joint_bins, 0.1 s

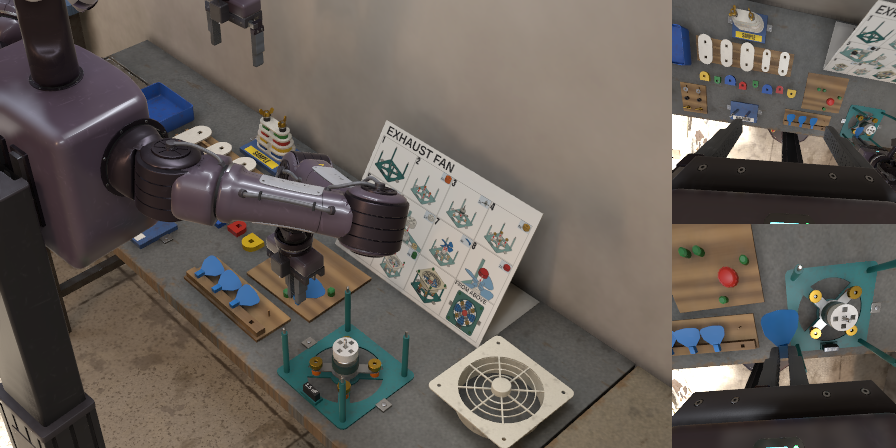R joints 80 60 -109 125 -69 -20 -22, 324 -219 155, 0 0 -100, -9 -100 0, 11. L joints 136 20 -124 91 -75 42 153, 510 115 467, 0 0 -100, 0 -100 0, 110. Torso joints 924. Base. Camera -576 -1173 1452, 55 52 -65, 68 -73 -1

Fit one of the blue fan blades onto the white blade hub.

128 142 128 120 132 133 106 0 128 128 128 128 128 128 128 255 128 128 128 128
